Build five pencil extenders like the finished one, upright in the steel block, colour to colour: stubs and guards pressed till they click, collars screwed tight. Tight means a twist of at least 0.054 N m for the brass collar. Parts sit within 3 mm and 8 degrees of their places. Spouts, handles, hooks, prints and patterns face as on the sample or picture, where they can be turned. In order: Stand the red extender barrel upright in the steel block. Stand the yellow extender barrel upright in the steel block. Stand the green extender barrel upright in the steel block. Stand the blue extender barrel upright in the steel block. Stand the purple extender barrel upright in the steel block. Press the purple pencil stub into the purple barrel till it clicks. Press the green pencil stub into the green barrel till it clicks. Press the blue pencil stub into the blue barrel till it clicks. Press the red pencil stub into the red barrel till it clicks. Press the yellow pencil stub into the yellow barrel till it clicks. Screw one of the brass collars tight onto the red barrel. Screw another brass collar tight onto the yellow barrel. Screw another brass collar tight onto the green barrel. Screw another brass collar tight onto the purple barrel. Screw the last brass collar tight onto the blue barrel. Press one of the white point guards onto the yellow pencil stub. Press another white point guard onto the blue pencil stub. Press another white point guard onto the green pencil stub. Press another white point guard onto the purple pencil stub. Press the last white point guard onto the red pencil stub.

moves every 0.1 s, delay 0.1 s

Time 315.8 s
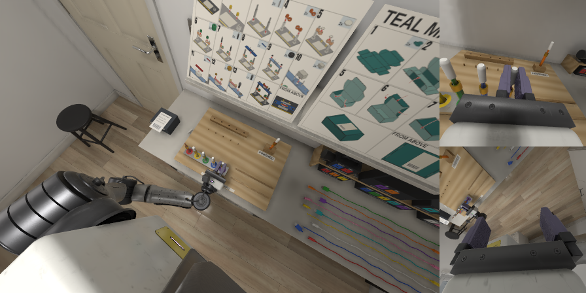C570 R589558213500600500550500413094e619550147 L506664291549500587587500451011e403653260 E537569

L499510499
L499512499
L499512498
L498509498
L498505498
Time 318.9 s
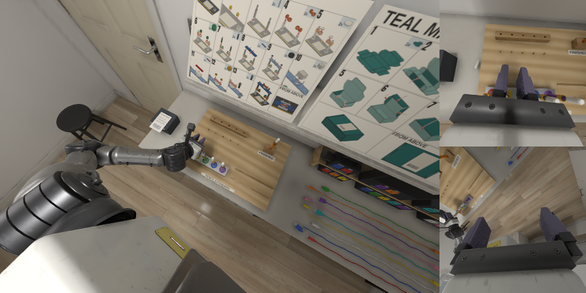C570 R589558213500600500550500413094e619550147 L477657320537565566582510444019e379625290 E537569

L466539531476504517500
L466542530476504516500
L468543528476504515500
L470544526476505515500
L475541523478505514500
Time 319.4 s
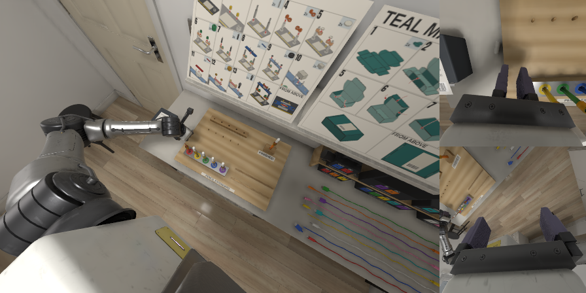C570 R589558213500600500550500413094e619550147 L459678337516594529575508434019e376610303 E537569

L481535518481504511500
L489530513487503507500
L498524509495501503500
L503516505
L502507501
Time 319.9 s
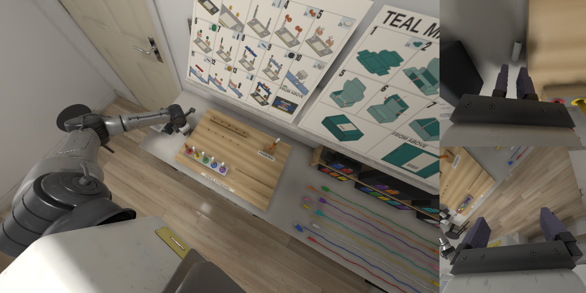C570 R589558213500600500550500413094e619550147 L450697347501600500570499428019e387618306 E537569

hold
hold
hold
L501505502
L502510503
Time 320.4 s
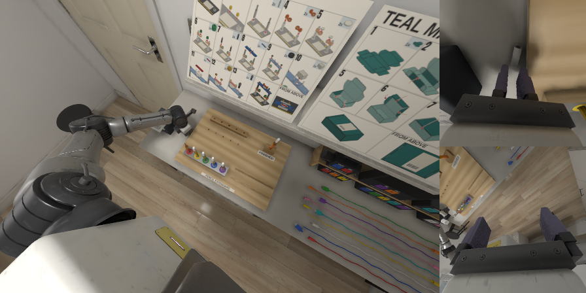C570 R589558213500600500550500413094e619550147 L451698347500600500570500428019e388619306 E537569

L503512504
L503512504
L502508503
hold
hold
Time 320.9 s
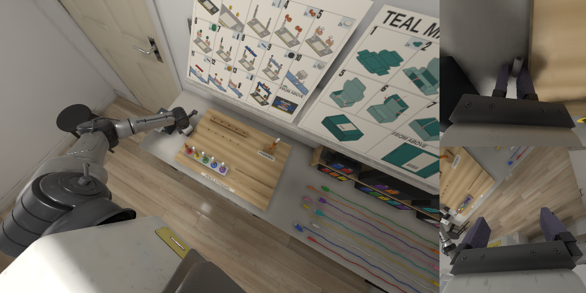C570 R589558213500600500550500413094e619550147 L452704349500600500570500428019e392622306 E537569

L500499500500501500481
hold
L500500500
hold
hold
